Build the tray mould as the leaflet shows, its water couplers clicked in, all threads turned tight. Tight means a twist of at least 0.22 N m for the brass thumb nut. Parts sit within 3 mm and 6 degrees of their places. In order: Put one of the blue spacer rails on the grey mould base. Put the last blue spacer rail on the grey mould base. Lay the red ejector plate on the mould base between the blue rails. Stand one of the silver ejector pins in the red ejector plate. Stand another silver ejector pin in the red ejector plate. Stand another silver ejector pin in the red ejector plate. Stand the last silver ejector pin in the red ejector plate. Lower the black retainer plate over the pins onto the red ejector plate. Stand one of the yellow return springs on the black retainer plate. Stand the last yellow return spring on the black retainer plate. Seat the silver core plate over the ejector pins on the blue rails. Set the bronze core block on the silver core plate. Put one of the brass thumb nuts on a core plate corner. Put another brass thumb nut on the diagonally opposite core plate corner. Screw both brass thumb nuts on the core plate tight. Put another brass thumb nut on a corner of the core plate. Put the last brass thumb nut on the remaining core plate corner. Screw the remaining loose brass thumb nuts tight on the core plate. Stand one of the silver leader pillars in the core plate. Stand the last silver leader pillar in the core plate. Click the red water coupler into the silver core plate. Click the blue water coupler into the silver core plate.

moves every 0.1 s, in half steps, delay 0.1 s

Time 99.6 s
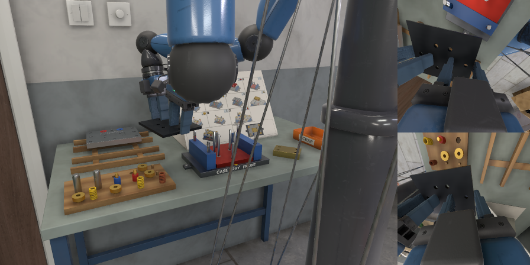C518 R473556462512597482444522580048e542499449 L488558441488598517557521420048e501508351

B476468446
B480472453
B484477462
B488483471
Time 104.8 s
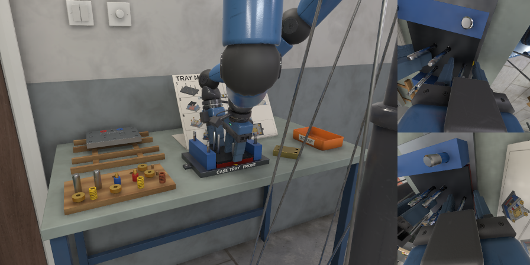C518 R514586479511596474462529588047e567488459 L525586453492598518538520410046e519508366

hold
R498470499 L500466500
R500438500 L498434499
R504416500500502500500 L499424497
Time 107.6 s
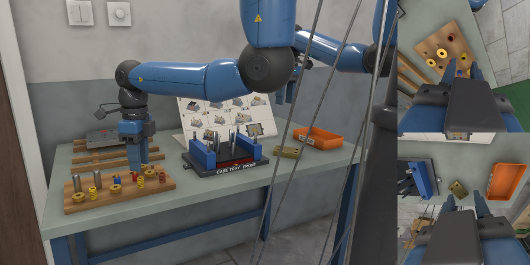C518 R578552497497600498583504556047e617509429 L459576415501600500475500403036e528509375

R543496512502526496500
R525498508502516496500
R508500502
hold
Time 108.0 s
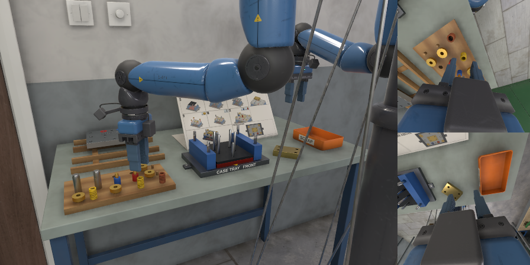C518 R587552499500600500592500539047e618509427 L459576415501600500475500403036e528509375

hold
L497530501
L497556501
L500558500501500503500
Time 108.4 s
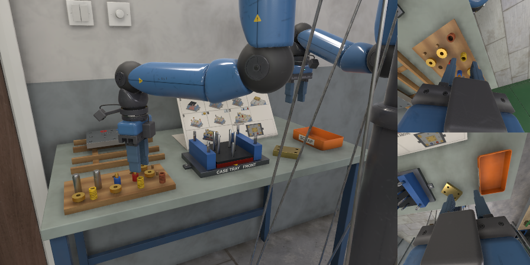C518 R587552499500600500592500539047e618509427 L459578415501600500475500403036e527509376

L500546500501500503474
L500526500
L498508499
L500502500
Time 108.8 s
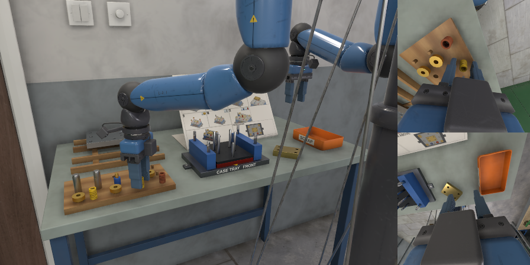C518 R587552499500600500592500539047e618509427 L459589415500600500475500403036e526509377

L500500500
hold
hold
hold
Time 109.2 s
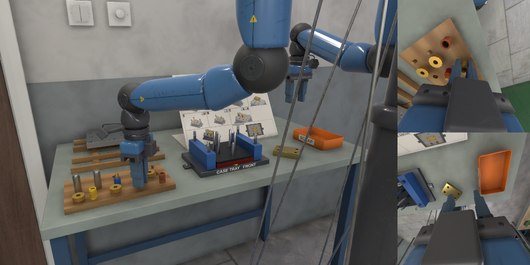C518 R587552499500600500592500539047e618509427 L459589415500600500475500403016e526509377

hold
L502468501
L505434504
L514414513
L524410527
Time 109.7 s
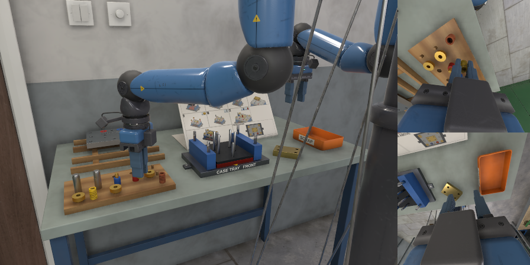C518 R587552499500600500592500539047e618509427 L459579416499600500475500403016e528509376

L542422547
L554440562501498498500
L564464573
L570484581501498498500
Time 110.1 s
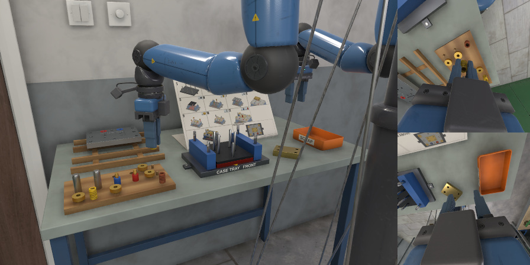C518 R587552499500600500592500539047e618509427 L469564427499600500476500403016e529508373

L571494583501496498500
L571498583
L571500583501498498500
L571500583501498498500
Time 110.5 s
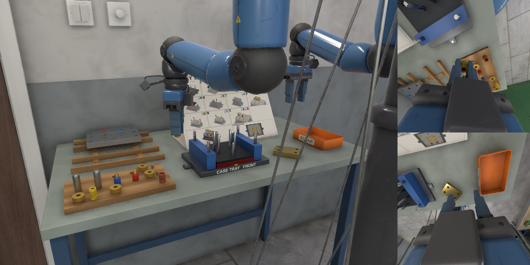C518 R587552499500600500592500539047e618509427 L484563444499600500477500403016e524509374

L572502581
L573502582501496498500
L571502583
L569504582
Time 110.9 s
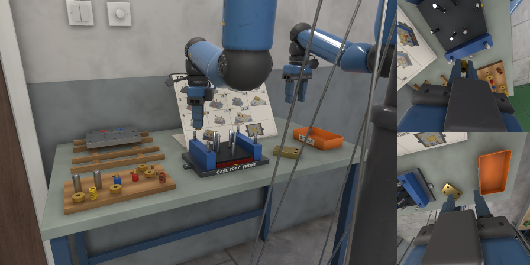C518 R587552499500600500592500539047e618509427 L500563462499600500480500402016e520509383

L564508573500498500500
L556514563
L537522542501498498500
L516526521
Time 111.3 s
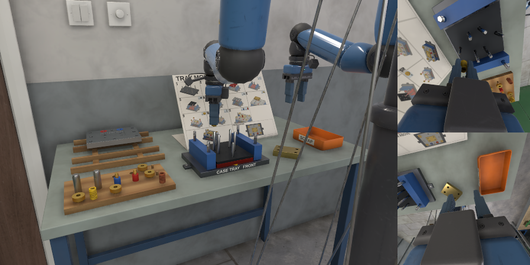C518 R587552499500600500592500539047e618509427 L513566477499600500480500402016e520507396

L506516505
L502504501
hold
hold
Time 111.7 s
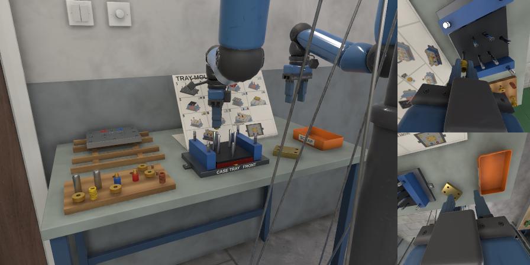C518 R587552499500600500592500539047e618509427 L514569479500600500481500402016e520507399

L501504498
L501514498
L501530498
L500540500
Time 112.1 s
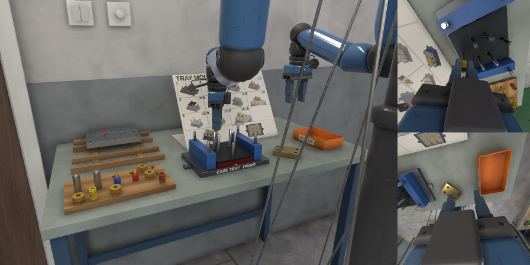C518 R587552499500600500592500539047e618509427 L514571479500600500481500402016e520507399

L500546500
L500544500
L500536500
L500526500
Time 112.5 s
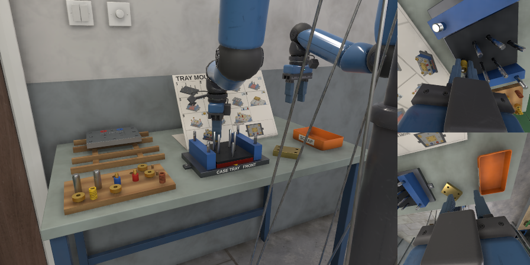C518 R587552499500600500592500539047e618509427 L514581479500600500481500402016e520507400

L500514500
hold
hold
L501496498500500500516
hold
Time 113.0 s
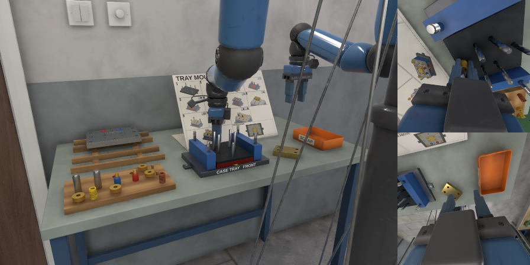C518 R587552499500600500592500539047e618509427 L514583479500600500481500402016e520506401

L500498500
hold
hold
hold
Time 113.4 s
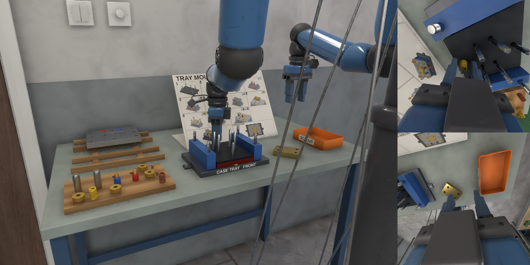C518 R587552499500600500592500539047e618509427 L514583479500600500481500402032e520506401

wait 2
L500468500
L499436497
L492422489
L481424480500498500504
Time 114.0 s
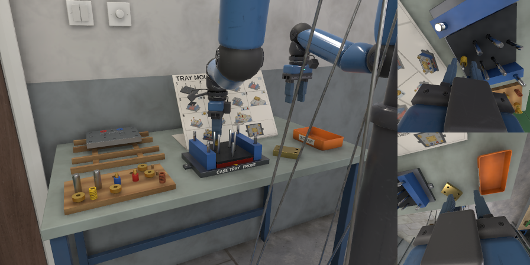C518 R587552499500600500592500539047e618509427 L514576479500600500481500402032e520507399

L460436463
L441452443498496499500
L429470432498494499500
L422486427499494502500
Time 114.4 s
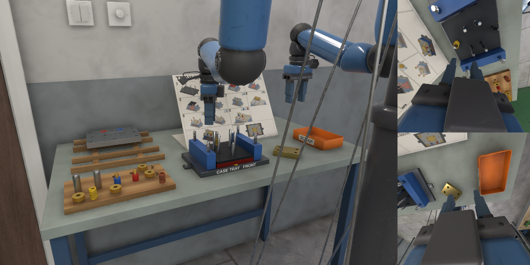C518 R587552499500600500592500539047e618509427 L506562471500600501483501401036e519508392

L421496424499494502500
L424498423497494501500
L423500425497494501500
L421502424500494500500
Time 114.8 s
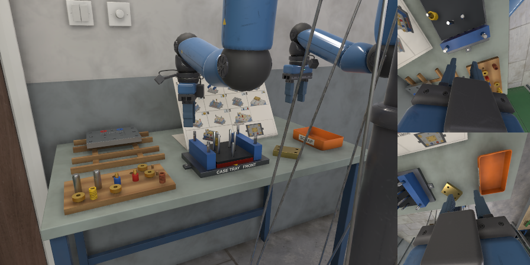C518 R587552499500600500592500539047e618509427 L489560455500600500488500401036e520509382

L421502424500494500500
L421500424499494502500
L421500424499494502500
L421500424499494502500
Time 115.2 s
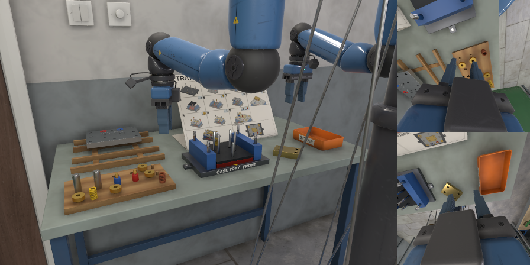C518 R587552499500600500592500539047e618509427 L470560437501600501493501400036e523509377

L421500424
L423502425497496501500
L423504425497494501500
L420504426499494502500
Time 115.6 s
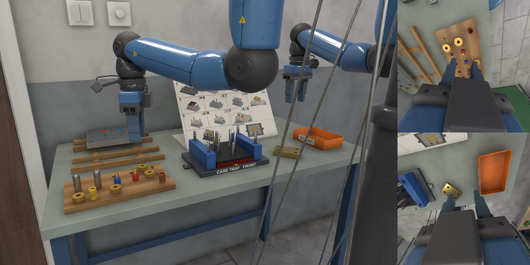C518 R587552499500600500592500539047e618509427 L455560422501600501496501400036e522509379

L422514427499494502500
L426526428499494502500
L439546442497496501500
L458560458497496501500
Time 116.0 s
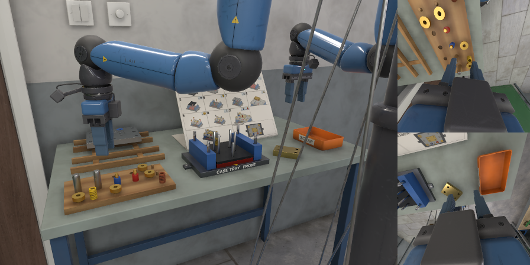C518 R587552499500600500592500539047e618509427 L438563407500600501501501400036e514509382

L476558477
L491548491
L499526497
hold
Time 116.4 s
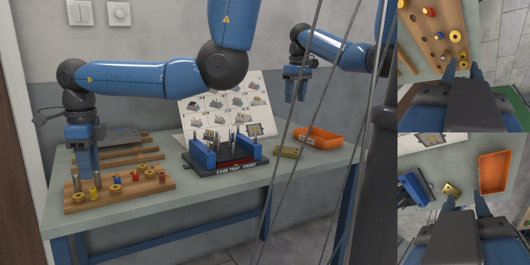C518 R587552499500600500592500539047e618509427 L432575401500600500502500400036e509508382

L500500500
hold
L500506500
L499528502
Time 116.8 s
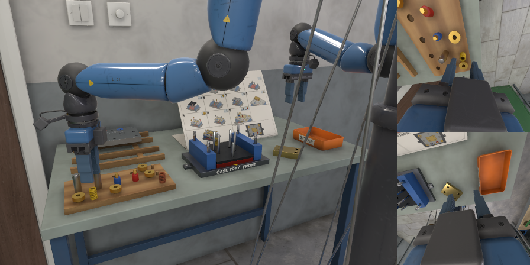C518 R587552499500600500592500539047e618509427 L432576401500600500502500400036e510508382

L497552505501500498500
L498554504
L499544502502500501474
L500526500
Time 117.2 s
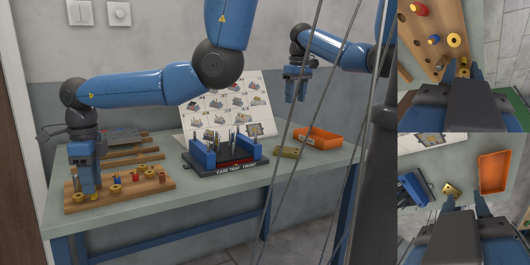C518 R587552499500600500592500539047e618509427 L432585402501600500502500400036e507508383

L500510500
hold
hold
hold
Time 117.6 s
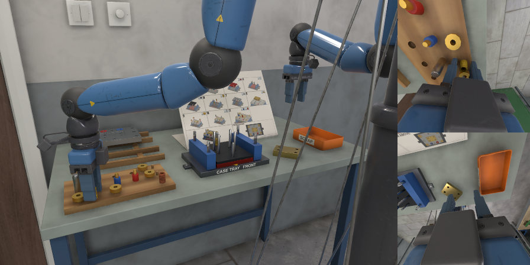C518 R587552499500600500592500539047e618509427 L432589402500600501502501400025e506508383

hold
hold
hold
L503468499
L504436502
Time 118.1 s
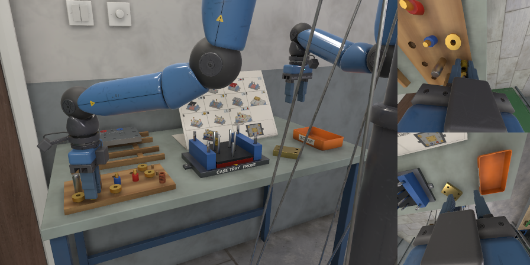C518 R587552499500600500592500539047e618509427 L432589402500600501502501400017e506508383

L516416508
L532410518
L555422529498502499500
L572440539
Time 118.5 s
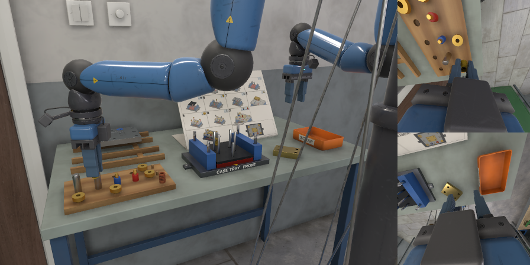C518 R587552499500600500592500539047e618509427 L437570404499600500502500400017e515509381

L583462545501502498500
L589480550501502498500
L595494553501502498500
L595500551501504498500
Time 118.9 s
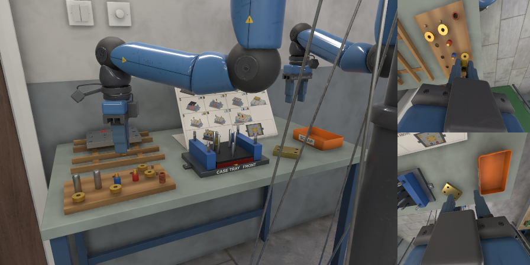C518 R587552499500600500592500539047e618509427 L453563413499600500501500400017e524509378

L595502551
L595500553
L593500552501502498500
L595502553
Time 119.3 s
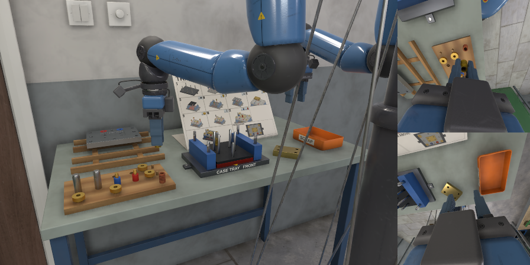C518 R587552499500600500592500539047e618509427 L476563425500600500499500400017e532508368

L595502553501502498500
L595500551503504499500
L595500553
L595502553501502498500
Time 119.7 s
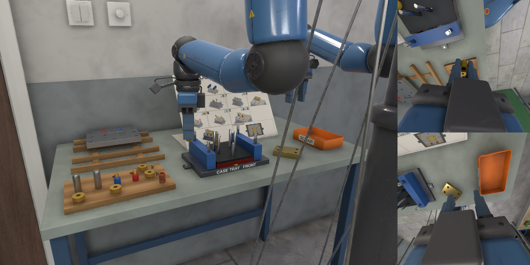C518 R587552499500600500592500539047e618509427 L494563435499600500497500400017e529507363

L595502553
L593504552501502498500
L586512548
L574518540501502498500
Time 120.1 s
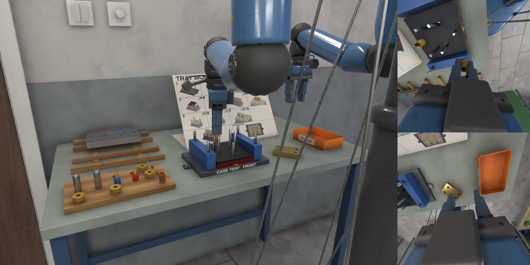C518 R587552499500600500592500539047e618509427 L514563446499600500495500400017e523508367

L547524527
L524526514
L509518504
hold
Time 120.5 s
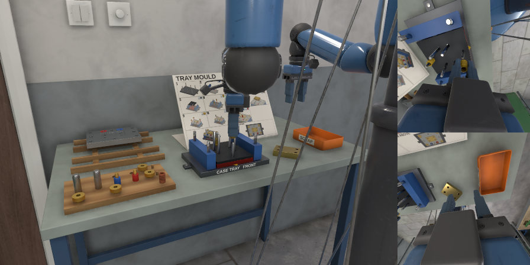C518 R587552499500600500592500539047e618509427 L525568452500600500494500400017e521509372

hold
hold
L501506503
L503514504
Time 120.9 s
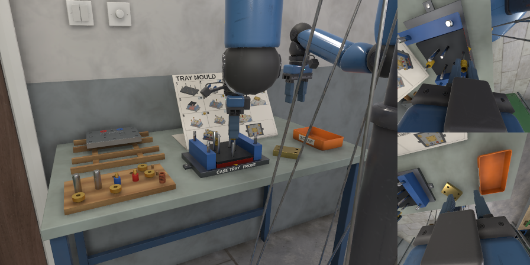C518 R587552499500600500592500539047e618509427 L525569452500600500494500400017e521509372

L502528501
L500542500
L500546500
L500544500
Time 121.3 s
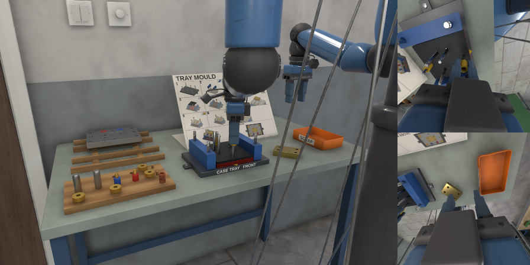C518 R587552499500600500592500539047e618509427 L525576453500600500494500400017e521509373

L500536500
L500524500
L500512500
hold
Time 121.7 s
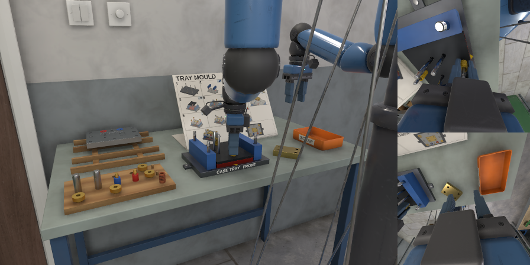C518 R587552499500600500592500539047e618509427 L525583453500600500494500400017e521509374

hold
L500500500500500500515
L500498500
hold
hold
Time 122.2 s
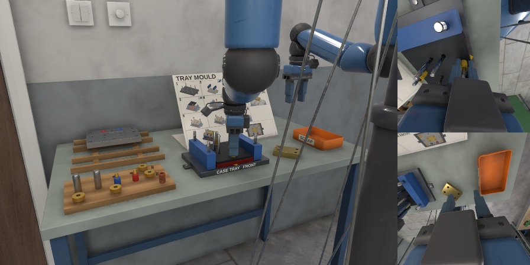C518 R587552499500600500592500539047e618509427 L525583453500600500494500400017e521509374

hold
hold
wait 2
R476490508498500504500 L500468500
R451480518497500505500 L499434502
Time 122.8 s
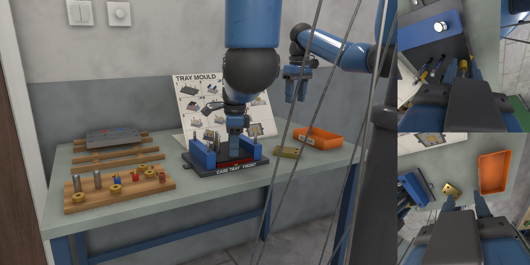C518 R587552499500600500592500539047e618509427 L525583453500600500494500400032e521509374

R431474527497500507500 L491416509497494501500
R419472530496502509500 L481412517496484500500
R414468531495502511500 L468426529494474499500
R413468533495500511500 L459446538492468498500
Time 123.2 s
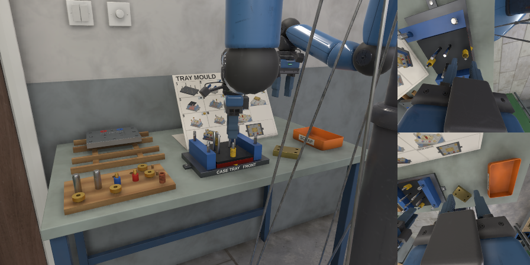C518 R573546504495600497592506538047e612509438 L523566454500600499500499400032e521509375

R415468534497500512500 L457462543492464498500
R415468532497502512500 L456472541492464498500
R419468530495502511500 L457478539492464498500
R428472525496500509500 L458482540494464499500
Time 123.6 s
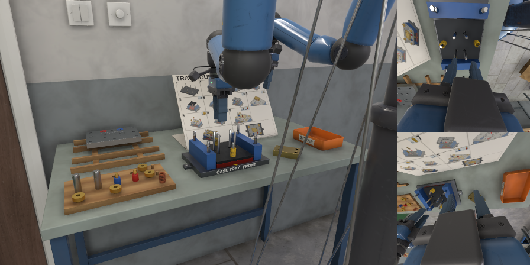C518 R554540512487599494592514538047e603506451 L514557463502600494526493404032e520509388

R444478519498500508500 L458486540494464499500
R460484514499500506500 L458486540493464497500
R480490508 L460486541493466497500
L460488541495466497500
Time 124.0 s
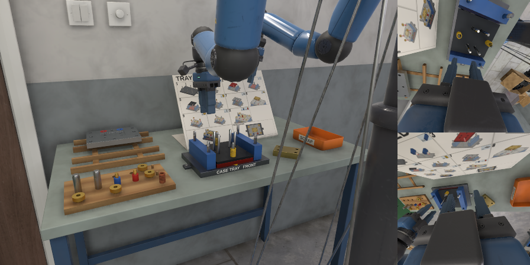C518 R541535516481598492591520537047e596502459 L505554472507599489551487415032e517506401

R500500500 L460488541495464496500
L460488541495464496500
L462488537495468496500
L470490530497474496500
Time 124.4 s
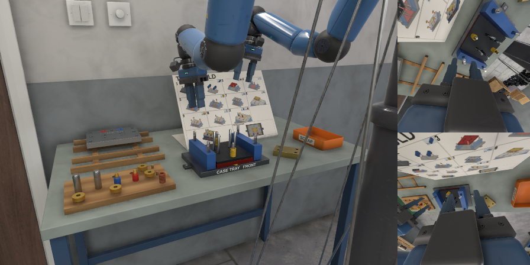C518 R541534517481598492591521537047e596502459 L496551481513598487571482432032e511502413

L483494516499486497500
hold
L500498500500500500500
hold
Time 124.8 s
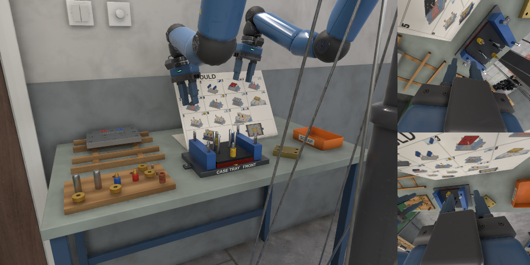C518 R540534517481598492591521537047e596502459 L492550486517598488579479442032e508500417

hold
hold
B502506500
B505518500
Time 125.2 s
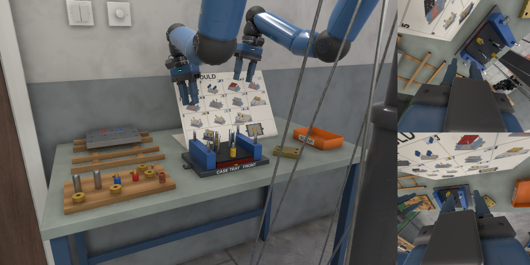C518 R541534517481598492591521537047e596502459 L492550486517598488579479442032e508499418

B508531501
B511542501
B514551502
B516557502
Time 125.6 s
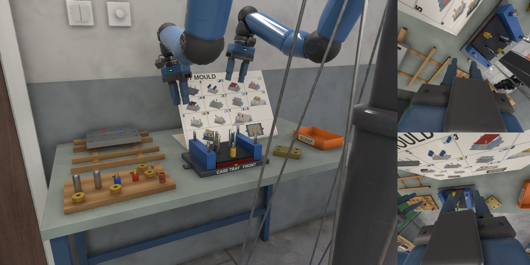C518 R530534514480598492590521537047e584502457 L481550483516598488579480442032e496499415

B517559502
B516559501
B515556501
B514551501
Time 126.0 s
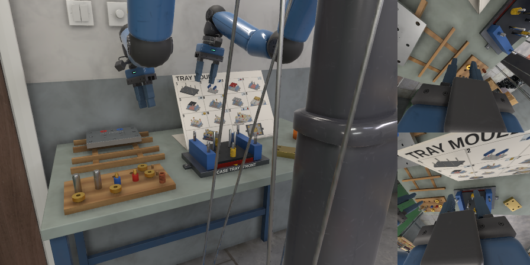C518 R501534508481598492590520538047e557502451 L452550476517598488579479443032e469499408

B512544502
B509534501
B506522501
B503510500
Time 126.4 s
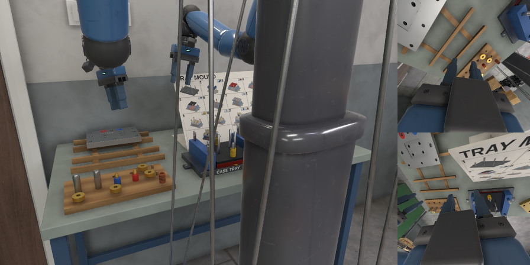C518 R480534503481598492590520538047e536502446 L431550471518598488579479443032e449499403

hold
hold
hold
hold
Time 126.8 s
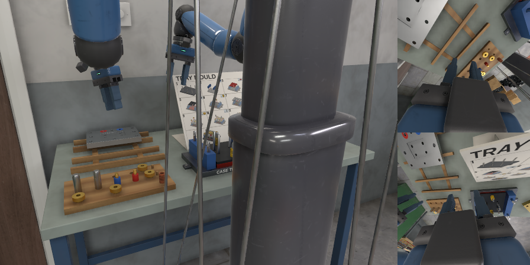C518 R479534503481598492590521538047e534502446 L430550471517598488579479443032e447499403

hold
R466490506499500502513 L477486511499488497528 B500500500
R444480515497500505500 L465470527498474495500
R429474523496500509500 L461462539496468494500
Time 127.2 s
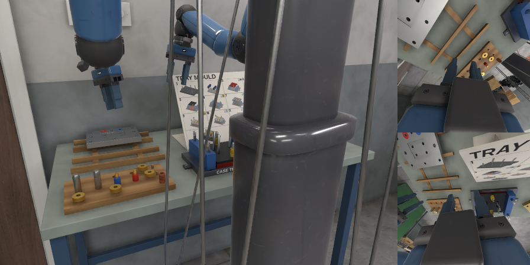C518 R476533503480598492590522538047e533501447 L428549472518598488581478446032e446499404

R417472529496502509500 L460460541496466494500
R408468529497502510500 L456458541496466494500
R405466525497502512500 L453460537497466492500
R405466523497500512500 L451460536499464493500
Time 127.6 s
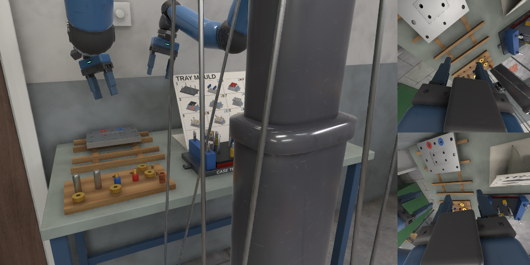C518 R459528509474596489589528536060e523493456 L420540481525596491591473468060e438492413

R408466524497500512500 L455460538499464493500
R413466524496502509500 L457458539499466493500
R423470525496502509500 L456458541501466494500
R439478519498500508500 L456458541501466494500
